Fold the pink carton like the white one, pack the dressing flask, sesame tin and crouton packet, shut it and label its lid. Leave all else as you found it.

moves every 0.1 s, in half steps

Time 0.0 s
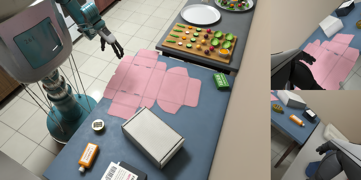C551 R351662308500600500584500446096t515488623i521606624m504606625e287648365 L456658442500600500416500554096t515512623i521394624m504394625e417662501

hold
B502504506
B506513520
B511525538
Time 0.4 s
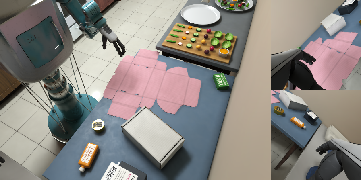C551 R360662310500600500586500449096t515488623i521606624m504606625e292648365 L460658448500600500414500550096t515512623i521394624m504394625e418662504

B514535552
B516539558
B515537556
B512530546
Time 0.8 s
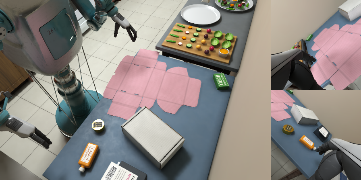C551 R398662326500600500594500465096t515488623i521606624m504606625e320648367 L473658478500600500406500535096t515512623i521394624m504394625e422662525

B508520530
B503508512
hold
hold
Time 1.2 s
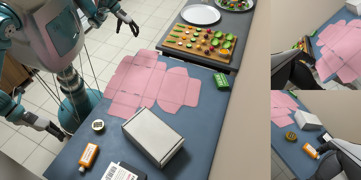C551 R405662329500600500595500468096t515488623i521606624m504606625e330648369 L475658484500600500405500532096t515512623i521394624m504394625e422662532

hold
hold
hold
hold
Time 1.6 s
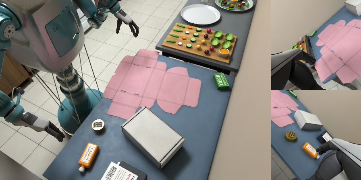C551 R405662329500600500595500468096t515488623i521606624m504606625e329648369 L475658484500600500405500532096t515512623i521394624m504394625e422662532

hold
Li499500500m500508500
Li497500500m500530494
Li495500500m501553474
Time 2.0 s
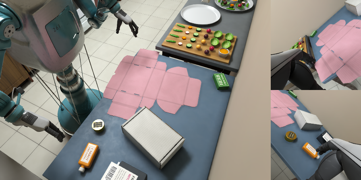C551 R405662329500600500595500468096t515488623i521606624m504606625e329648369 L475658484500600500405500532093t515512623i519394624m504413623e422662532

Li495500500m502552453
Lm501532456
Lm501511474
Lm501502491
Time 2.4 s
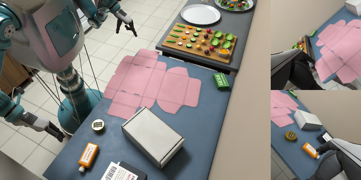C551 R405662329500600500595500468096t515488623i521606624m504606625e329648369 L475658484500600500405500532072t515512623i515395624m506456576e422662532

hold
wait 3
Ri499500500m500491500
Ri497500500m500470494
Ri495500500m501447474
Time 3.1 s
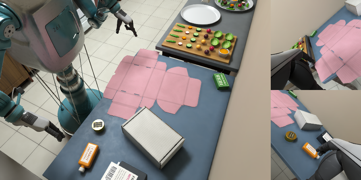C551 R405662329500600500595500468096t515488623i520606624m504595625e329648369 L475658484500600500405500532072t515512623i515395624m506456575e422662532

Ri495500500m502448453
Rm502468456
Rm501489473
hold
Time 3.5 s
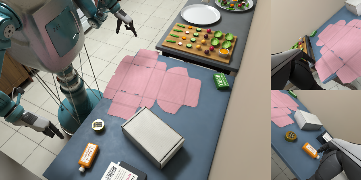C551 R405662329500600500595500468072t515488623i515605624m506544577e329648369 L475658484500600500405500532072t515512623i515395624m506456575e422662532

hold
Rm500500499
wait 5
R524510534501484498500t500503501i500491502 L502512494498516499500t500497501i500509502
R549518566500468497500t500509502i500486502 L505524488498532499500t500491502i500514502
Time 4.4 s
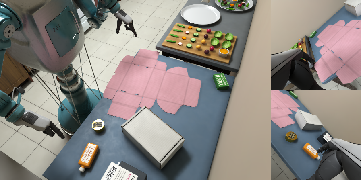C551 R407663332500600501596500472070t515488623i515604624m506544574e330649369 L475659484500600500407500536071t515512623i515396624m506456575e422662533

R561522582500460497500t500511501i500484497 L508528488497540497500t500489501i500516497
R561522582501460496500t500512500i500488493 L508528488497540497500t500488500i500512493
R561524582501460496500t500509498i500489486 L506528487497540497500t500491498i500511486
R561522582501460496500t500509493i500496492e536512494 L506528487497540497500t500491493i500504492
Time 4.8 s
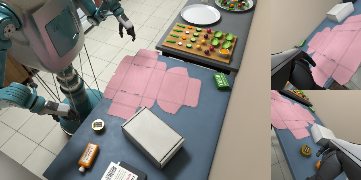C551 R420668349502600501600498501047t515502624i515584618m506544574e334650368 L477665481502600498421502561047t515498624i515416618m506456575e420661540

R560522581503460497500t500511486i500496492e542512494 L508528488496540499500t500489486i500504492
R560522581503460497500t501511492i500498501e546512492 L508528488496538499500t501489492i500502501m500500499
R560522581501460496500t500513500i501488496m500500497e551512493 L506526487497538497500t500487500i501512496m500500497
R560522581501460496500t499500499i500499498m500499500e556514496 L507526485497540497500t499500499i500501498m500500499
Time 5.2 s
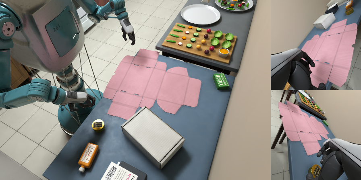C551 R432672366504600502595496530031t516515615i516578613m506544574e344653367 L478671478502600495442505581031t516485615i516422613m506456574e421659545

R560522581501460496500t499500497i500501500m500499500e562514501 L509526487497540497500t499500497i500499500
R560522581503460497500t500506495i500497501m500500499e567514505 L508528488497540497500t500494495i500503501m500500499
R561522579503462497500t500499495i500503499m500501501e572512509 L508528488497540497500t500501495i500497499m500500501
R560522578501462496500t500502500i500496497m500501499e572510514 L506528487498538499500t500498500i500504497m500500499
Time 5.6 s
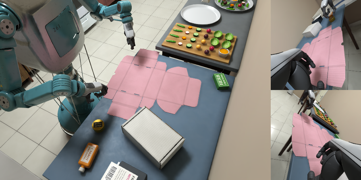C551 R445677384505600505583493556025t515519612i516575612m506543573e358655367 L480676475502600493468507594025t515481612i516425612m506456573e425657547

R555520574501464496500t500494498i500505498m500500501 L506524487498536499500t500506498i500495498m500500502
R546518563501470496500t500500499i500499500 L505520491497530497500t500503498m500500501
R527510536501482498500t500497498i499504500 L504512495498518499500
Ri500502500m500500501
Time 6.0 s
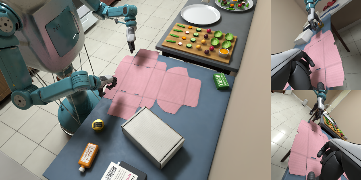C551 R455681396506600506569492572029t515516610i516577610m506543574e370656370 L481681473501600491489509599032t515485609i516421610m506456574e429655546

R500500500t500498499
hold
R500506500 L500506500
R500534503 L500536500
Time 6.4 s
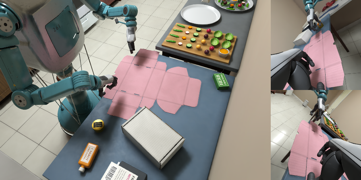C551 R455681397506600506569491572032t515514609i516579610m506544574e370657370 L481681473501600492489509599032t515486609i516420610m506456574e429655546

R500562506 L500564497
R500564506 L500564497
R502550504 L498548499
R502534501 L498534499
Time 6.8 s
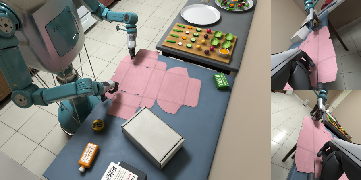C551 R455693398506600506569491572032t515514609i516579610m506544574e368658373 L481693473501600492489508599032t515486609i516420610m506456574e426657545

R500524503 L498524496
R502512510 L496512489
R503502518 L492502485e493508486
R487496518 L478496492
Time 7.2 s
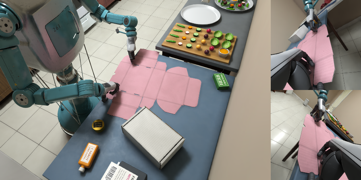C551 R455696399506600506569492572033t515514609i516579610m506544574e368659375 L480696471501600492489508599033t515486609i516420610m506456574e425658544

R467494517 L462494501
R457494516e458506506 L454492505
R459494514t502502499e459504507 L455492506
R474496509 L472496502t502498499
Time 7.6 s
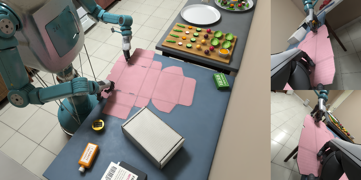C551 R448695402506600506569492572034t514512610i516579610m506544574e361660375 L472695473502600492489508599034t514488609i516420610m506456574e419659547

Rt503503499 Lt503498499
hold
Lt503497499
R500496506t503503498 L495498496
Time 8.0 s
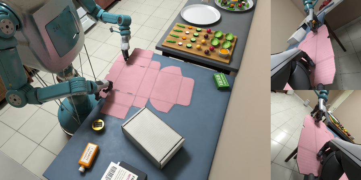C551 R447695402506600506569492572034t515512610i516579610m506544574e359660375 L471695473502600492489508599034t515488609i516420610m506456574e418659548

R502490507t503504498 L495490496t503497498
R503482508 L497482495t503496498
R504474511 L498474490
R505468515 L495468485
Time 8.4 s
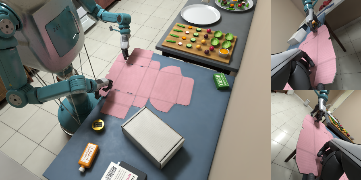C551 R447692402506600506569492572033t515513609i516579610m506544574e360659375 L471692473502600492489508599034t515487609i516420610m506456574e419658548

R506466521 L491466479
R508466525t502504498 L491466474
R511468530t502504498 L491468468
R513470535t501503499 L490470465
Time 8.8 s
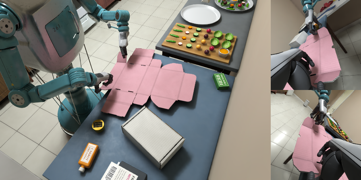C551 R448685406506600506569492572031t517515608i516579610m506544574e364659375 L469685468502600492489508599032t517485608i516420610m506456574e422658545

R514474541 L486474461
R517480544501504498500t500501501 L486480459t500499500
R517488544503514497500 L488488456494488500500
R519494543505526494500t499500501e495518551 L491494455490474499500t500500501e466520463
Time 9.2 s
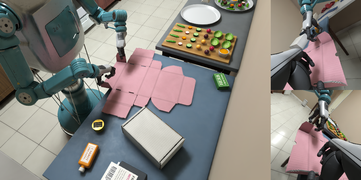C551 R451680415507600506572491569030t517516607i516579610m506544574e368661379 L467680460501600491486509599031t517484607i516420610m506456574e423660539

R519504540508532491500t499499502e482522561 L493502457489468498500t499500501
R520514535508532491500e476518559 L493510459490468497500t499501501
R518524531506532490500t499498502e472512545 L494520464488468495500t499501501
R516526527506534490500e468508534 L496526470490468494500e445512484
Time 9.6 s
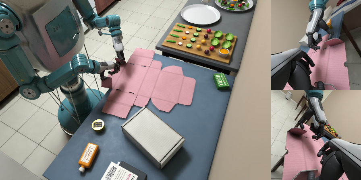C551 R456682423515599509585483551031t516515609i516579610m506544574e364665391 L465682451506598484464518592031t516484608i516420610m506456574e412664532

R511530520505532488500t500499501e466506524 L497532479491468495500t499502501e456506496
R510532516503530490500e469502521 L499532483491470495500t499502501e463502503
R506532511502526491500t500499500e473502516 L499532489491474495500e466502505
R503526505502522491500e475502513 L501528493494478495500e472502505
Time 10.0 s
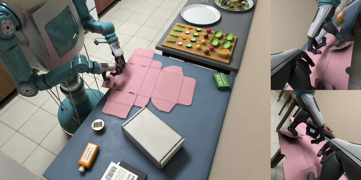C551 R458689426523597507592476530032t515514609i516579610m506544574e358665395 L465688447514597480446525580033t515486609i516420610m506456574e404665532

R502516501502514494500t500499500e483500507 L500518497495486496500e483500504
R501500498e497498497 L501498498e500498506
R504460493500500500500e517498477 L507460504500500500500e528496508
R509424484499496502500 L516424509502504501500
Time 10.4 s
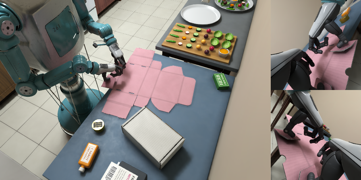C551 R459687426526596507593473525033t515514609i516579610m506544574e357665394 L466687447517596479441527576033t515486609i516420610m506456574e404665533

R523424467497490503500 L536424513504510501500
R537446450496482505500 L561446515506518502500
R556472432496474507500 L587472519507526504500
R568490418497468510500 L605490522510532503500
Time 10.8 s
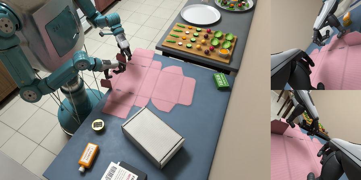C551 R466676416522597507590477536033t515514609i516579610m506544574e371661381 L477675450513597481451523584033t515486609i516420610m506456574e423661534

R574500411494468510500 L614500524512534505500
R577502411494468510500 L614502524509534505500
R574504414495466509500e588444462 L611504524509532505500e589444476
R569508417495468509500 L605508522509530505500
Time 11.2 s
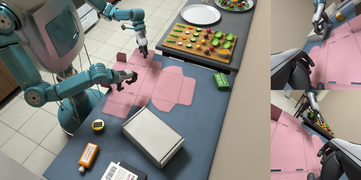C551 R481676397512599507580486558033t515514609i516579610m506544574e389650368 L501676455505599487472514595033t515486609i516420610m506456574e445649534

R560526430496474507500 L591524517507528504500
R547544443498478506500 L572544514507522501500
R530566462497486503500 L548568512506514500500
R517574477497492503500 L528576508503508500500
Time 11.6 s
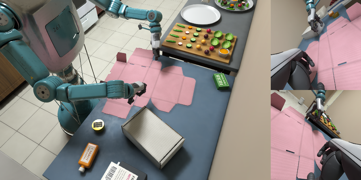C551 R492684385507600507570490571033t515514609i516579610m506544574e403641369 L517684459501600491488509599033t515486609i516420610m506456574e456641524

R506554490 L510552503
L503520503
hold
R497502500
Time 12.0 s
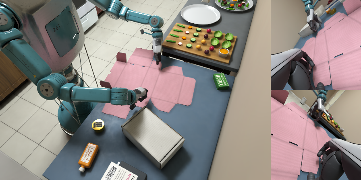C551 R492691384506600507569491572033t515514609i516579610m506544574e405640371 L518691459501600491489509599033t515486609i516420610m506456574e456640522

R500504500 L502502501
R504510501 L504510501
R509518502 L507518501
R510524503 L508524499
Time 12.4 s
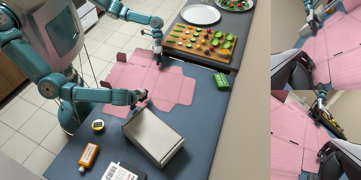C551 R493693384506600506569491572033t515514609i516579610m506544574e406640372 L519693459501600491489509599033t515486609i516420610m506456574e457640521

R509524505 L508524499
R509514511 L502514491
R507502517 L496502483
R500498513 L490498484
